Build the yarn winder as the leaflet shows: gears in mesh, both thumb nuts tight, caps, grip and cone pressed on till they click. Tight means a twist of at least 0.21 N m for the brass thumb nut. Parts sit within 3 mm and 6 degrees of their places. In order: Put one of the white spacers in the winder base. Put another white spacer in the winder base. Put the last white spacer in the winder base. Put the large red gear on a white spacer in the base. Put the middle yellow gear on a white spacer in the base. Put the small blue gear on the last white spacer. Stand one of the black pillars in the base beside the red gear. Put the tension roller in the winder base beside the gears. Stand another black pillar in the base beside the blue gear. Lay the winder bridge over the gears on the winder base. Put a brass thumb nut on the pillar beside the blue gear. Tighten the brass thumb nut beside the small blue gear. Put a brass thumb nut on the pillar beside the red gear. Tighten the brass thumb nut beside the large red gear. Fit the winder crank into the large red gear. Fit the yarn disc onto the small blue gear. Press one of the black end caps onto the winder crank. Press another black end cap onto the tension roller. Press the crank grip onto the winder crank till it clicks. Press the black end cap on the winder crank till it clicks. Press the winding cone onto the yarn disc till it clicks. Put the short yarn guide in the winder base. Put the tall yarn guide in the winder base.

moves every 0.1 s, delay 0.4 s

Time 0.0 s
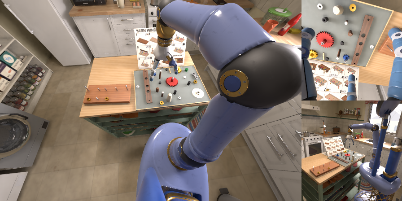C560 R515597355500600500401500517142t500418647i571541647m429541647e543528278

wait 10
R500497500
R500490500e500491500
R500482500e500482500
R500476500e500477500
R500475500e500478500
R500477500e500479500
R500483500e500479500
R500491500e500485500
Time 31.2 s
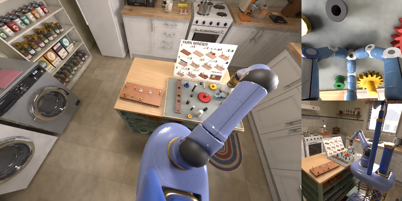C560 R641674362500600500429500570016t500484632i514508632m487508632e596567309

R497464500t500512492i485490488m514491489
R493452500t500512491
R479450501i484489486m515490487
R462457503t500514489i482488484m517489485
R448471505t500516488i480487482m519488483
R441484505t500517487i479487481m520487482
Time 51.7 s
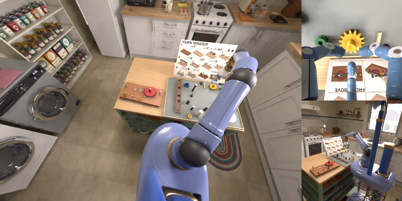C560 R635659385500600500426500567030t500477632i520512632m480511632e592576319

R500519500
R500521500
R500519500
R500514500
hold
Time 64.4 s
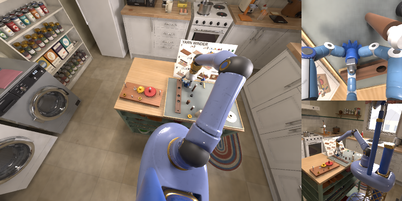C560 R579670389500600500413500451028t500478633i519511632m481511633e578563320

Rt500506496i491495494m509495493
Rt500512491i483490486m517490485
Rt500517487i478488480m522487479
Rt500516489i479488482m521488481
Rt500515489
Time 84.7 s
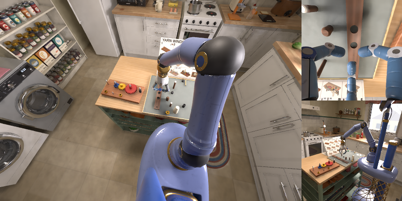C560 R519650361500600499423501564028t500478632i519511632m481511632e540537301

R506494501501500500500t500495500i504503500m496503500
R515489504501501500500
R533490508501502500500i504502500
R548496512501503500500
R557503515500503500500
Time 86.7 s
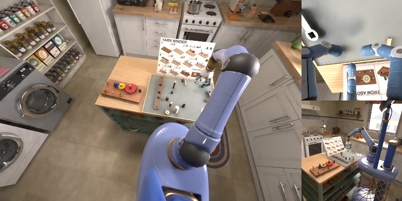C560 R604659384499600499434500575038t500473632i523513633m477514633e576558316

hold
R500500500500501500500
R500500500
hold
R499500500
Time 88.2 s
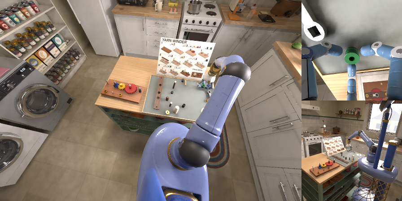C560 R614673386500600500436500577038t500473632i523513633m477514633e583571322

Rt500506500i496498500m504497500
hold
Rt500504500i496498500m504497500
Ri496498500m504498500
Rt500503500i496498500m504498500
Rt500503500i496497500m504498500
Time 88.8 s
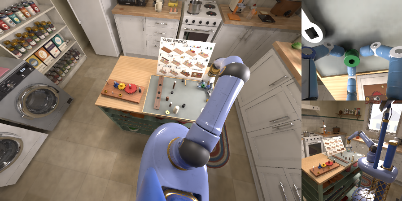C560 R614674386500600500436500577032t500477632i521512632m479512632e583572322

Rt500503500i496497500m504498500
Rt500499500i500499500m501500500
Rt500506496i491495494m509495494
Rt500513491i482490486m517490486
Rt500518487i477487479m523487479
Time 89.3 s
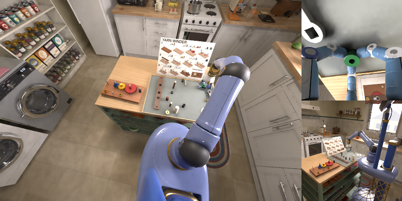C560 R614674386500600500436500577021t500481633i516509633m484509633e583572322

hold
hold
R500492500
R500483500
R500472500
R500466500
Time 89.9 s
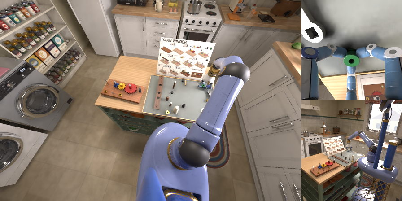C560 R614674386500600500436500576021t500481633i516509633m484509633e583572322

R500469500
R500477500
R500488500
hold
hold
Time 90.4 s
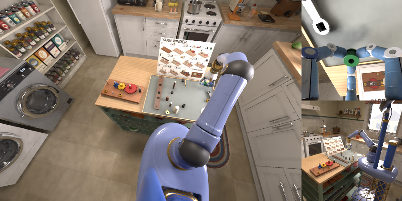C560 R614664386500600500436500576021t500481633i516509633m484509633e582567320

hold
B500502500
B500507500
B500515500
B500524500
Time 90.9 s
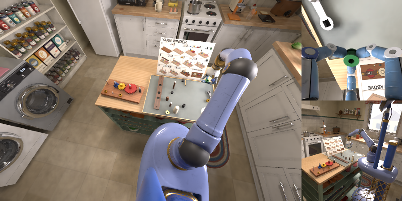C560 R614658386500600500436500576021t500481633i516509633m484508633e581564318

B500531500
R499499500 B500539500
B500545501
B500550501
B500554500
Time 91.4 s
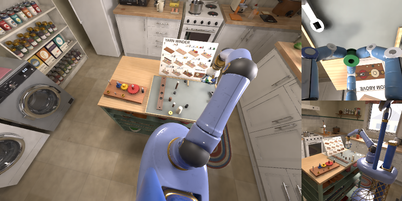C560 R614658387500600500436500576021t500481633i516509633m484508633e583564318

B501558500
B501559500
B500559500
B500558500
B500557501
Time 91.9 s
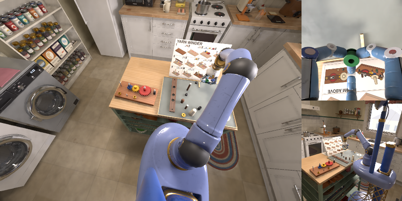C560 R614658387500600500436500577021t500481633i516509633m484508633e581564318

B500554501
B500548500
B500544500
B500536500
B500530500
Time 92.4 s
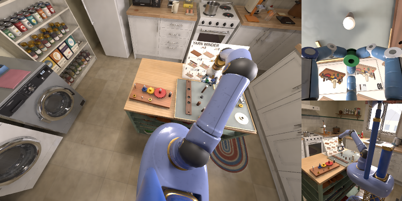C560 R614658386500600500436500576021t500481633i516509633m484508633e585564318

B500521500
B500513500
Ri478487480m524488478
hold
hold
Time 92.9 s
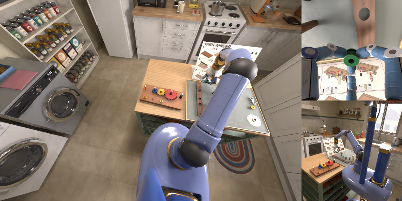C560 R614658386500600500436500576021t500481633i516509633m484508633e582564318

hold
hold
hold
R496491498
R488482496
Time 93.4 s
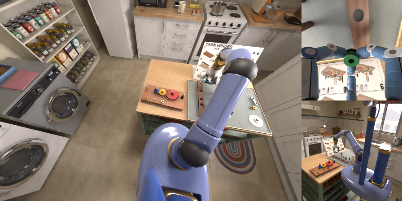C560 R614658386500600500436500577021t500481633i516509633m484509633e581564318

R471478490500501500500
R455481484500502500500
R443486480500503500500
R438491478500503501500
R437495477499503501500
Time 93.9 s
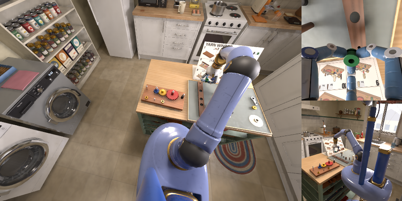C560 R610653385500600500436500577021t500481633i516509633m484509633e580561317

R436497477499503501500
R435497477499504500500
R436497477499504500500
R436497477499503501500
R436498477499503501500
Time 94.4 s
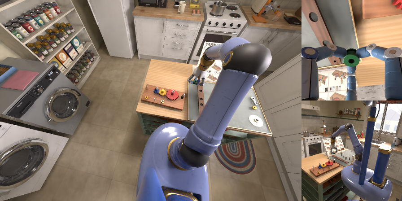C560 R580648374500600501440499580021t500481633i516509633m484509633e565544307

R435498477499503501500
R436498478499503501500
R437499478499503501500
R438503478
R441511479500502500500
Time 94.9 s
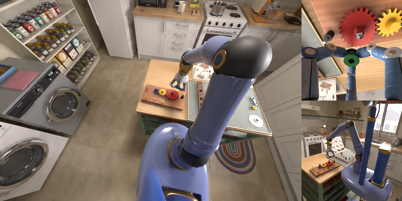C560 R547647362500600501445500583021t500481633i516509633m484509633e551535297

R448518482500503501500
R466522488
R483521494
R495514498t500518486i478486481m525488478
hold
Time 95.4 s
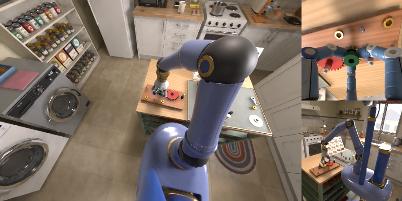C560 R515649351501600500449500586021t500481633i516509633m484509633e539533293

R501500500500500500500
hold
R500500500
R500501500
R500506501499500500500
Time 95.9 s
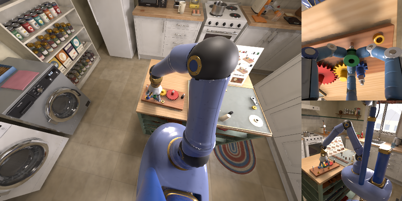C560 R508656348500600500450500587021t500481633i516509633m484509633e535536297

R501511502498500499500
R501512503
R500510501
R500508500
R500507500
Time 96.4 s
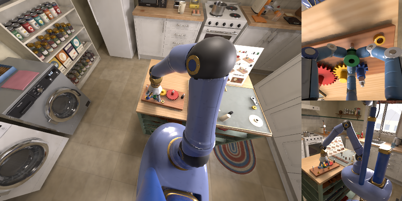C560 R508657348500600500450500587021t500481633i516509633m484509633e535536298

hold
hold
hold
hold
R500506500
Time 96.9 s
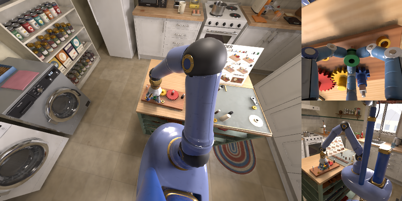C560 R509663349501600498450502587021t500481633i516509633m484509633e533539302

R500512499
R500514499
R500512500
R501507500
R500503500t500514490i482489486m519490485
Rt500505497i493496496m507496496
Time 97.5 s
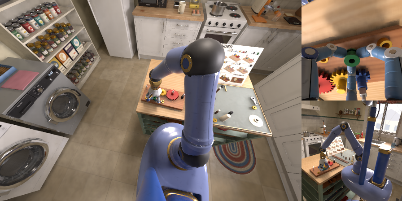C560 R509665349501600498450502587021t500481633i516509633m484509633e533540304

Rt500499500i501500500m499500500
Rt500498500i501501500m499501500
Rt500498500i502501500m498502500
Rt500497500i503502500m497502500
Rt500495500i505503500m495503500
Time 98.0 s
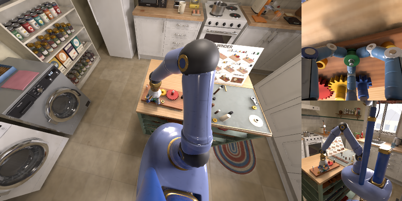C560 R509669349501600498450502587021t500481633i516509633m484509633e532541306

Rt500495500i505503500m495503500
hold
hold
hold
hold
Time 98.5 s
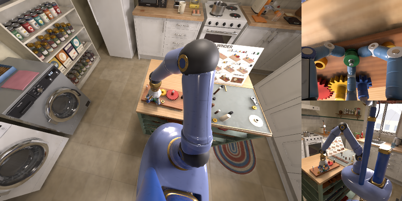C560 R509669349501600498450502587030t500476633i520511633m480511633e532541306

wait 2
R501490500
R502480500t500503500i498499500m503499500
R510470498501500501500t500504499i496498498m504498498
R521466495502500501500t500503500i498499500m502499500
R539471491t500502499i497498498m503498498
R554480489t500500501i500500501m500500501
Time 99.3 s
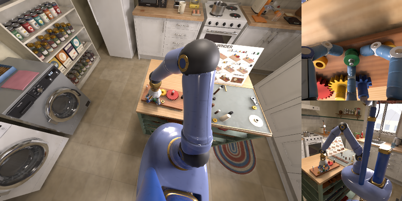C560 R509667349501600498450502587036t500474633i522513633m477513633e533541305

R561490488t500499500
R563496488t500499500
R564499487
R564501487
R565501487
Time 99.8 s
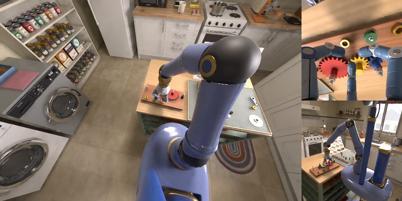C560 R524653346500600501450499587028t500478632i519511632m481511632e541532291

R565501487
R564501488
R564501488
R565501487
R565500487
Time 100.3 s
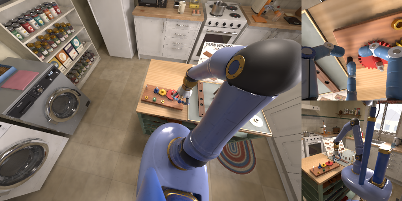C560 R557652340499600500450499587030t500477632i520511633m480511633e551530284

R565500487
R565501488
R565501487
R564501487
R565502487
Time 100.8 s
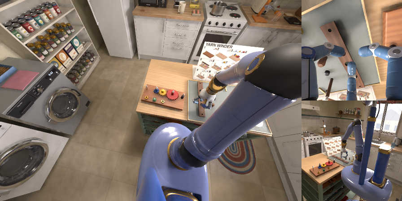C560 R590652333499600500450499587030t500477632i520511633m480511633e562531284

R565503488
R561507489
R554510490
R539514492
R523515495
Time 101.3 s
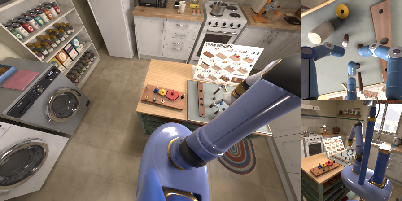C560 R620653327499600500450499587030t500477632i520511633m480511633e577537286

R510510499
hold
hold
hold
R500506501
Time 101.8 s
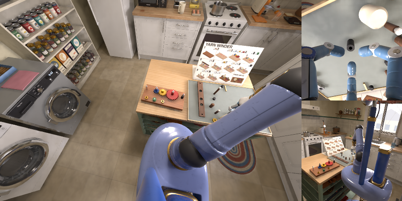C560 R647658322499600500450499587030t500477632i520511633m480511633e592547288

R499512502
R499519502
R499521502
R499518501
R500513501
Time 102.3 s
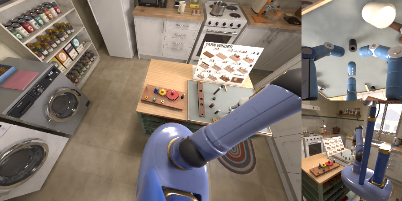C560 R648660322500600500450500587030t500477632i520511633m480511633e593548288

R500507500
hold
hold
Rt500503500i497498499m503498499
Rt500505500i495497499m505497499
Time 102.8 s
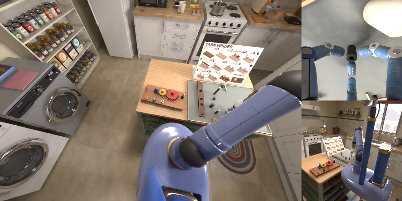C560 R648669323500600500450500587030t500477632i520511633m480511633e596552291

Rt500505500i495497500m505497500
Rt500504500i496498500m504498500
Rt500503500i496498500m504498500
Rt500503500i496497500m504497500
Rt500499500i499499500m501499500
Rt500506496i491495493m509495493
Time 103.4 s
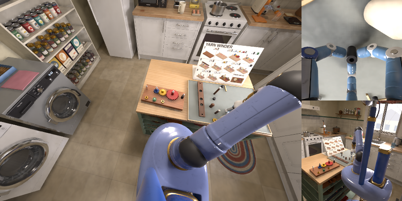C560 R648670323500600500450500587023t500480632i517510632m483510632e596552291

Rt500513491i483490485m517490485
Rt500517487i478488479m522488479
Rt500516488i479489481
hold
Ri479488481
hold
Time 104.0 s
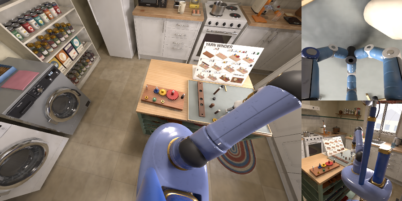C560 R648670323500600500450500587014t500484632i513507632m487507632e596552291

hold
R499490500
R495478501
R482468506500499500500
R467464511
R453468516500498500500
R443476519499497500500
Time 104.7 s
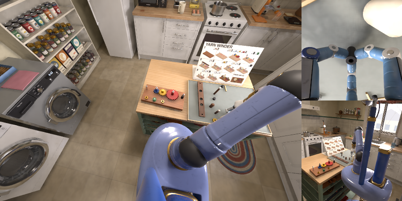C560 R647667323500600500450500587014t500484632i513507632m487507632e596551291

R439485520499496501500
R436490521500497501500
R436492521500497501500
R436492522500497501500
R437492522500497501500
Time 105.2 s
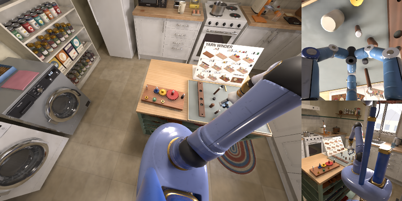C560 R626652330501600500447500585014t500484632i513507632m487507632e580539288

R437492521500497501500
R436492521499496501500
R437493521499496501500
R436493522500497501500
R437492521501497501500
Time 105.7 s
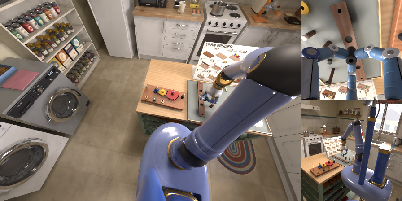C560 R593648341501600501443500582014t500484632i513507632m487507632e564533286

R437492521500497501500
R436492521500497501500
R437493521500497501500
R438492521500497501500
R438492521500497501500
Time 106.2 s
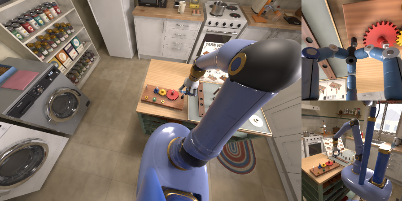C560 R560644352501600500438500578014t500484632i513507632m487507632e553531287

R437492522501497501500
R437494521501496501500
R438496520500496501500
R439502520500497501500
R445508519501498500500
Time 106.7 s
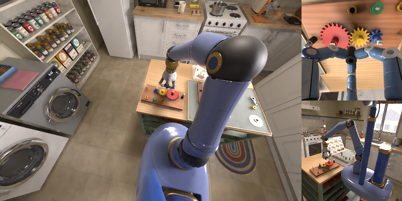C560 R527640362501600499434501575014t500484632i513507632m487507632e545534294

R462514513501498500500
R480516507
R494512502
R499505501501500501500
hold
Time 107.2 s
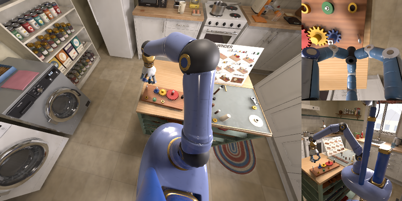C560 R496641372501600499430501571014t500484632i513507632m487507632e533542307

R501499500
hold
hold
hold
R501499500
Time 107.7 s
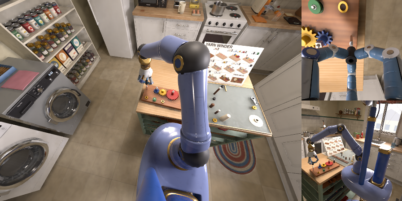C560 R493645373500600500429500571014t500484632i513507632m487507632e530545310

hold
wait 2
R499506500
R499511500500500499500
R499513500
R500511500
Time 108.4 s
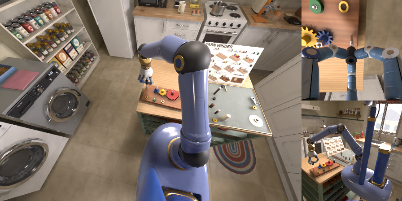C560 R493644373500600500429500571014t500484632i513507632m487507632e530545310

R500509499
R500507499
R500504500
hold
hold
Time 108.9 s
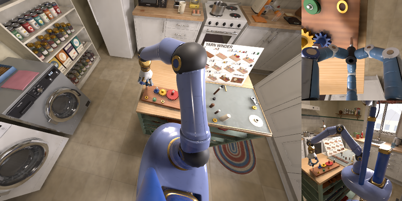C560 R493650373501600500429501571014t500484632i513507632m487507632e529547312

hold
R500507500
R500516500
R500524500
R500527500
R500524500
